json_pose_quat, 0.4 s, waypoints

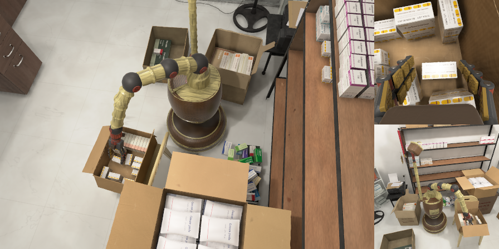R -472 -566 521, -11 -49 -87, -98 21 0, 87. Base. Camera 212 -1007 2323, -12 39 -91, 98 18 -5
{"arm": {"position": [-0.472, -0.566, 0.521], "rotation": [0.202, 0.607, -0.752, 0.160], "gripper": 0.087}, "base": [0.000, 0.000, 0.000]}

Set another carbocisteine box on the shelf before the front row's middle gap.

{"arm": {"position": [-0.480, -0.565, 0.485], "rotation": [0.203, 0.608, -0.750, 0.164], "gripper": 0.090}, "base": [0.001, 0.000, -0.001]}
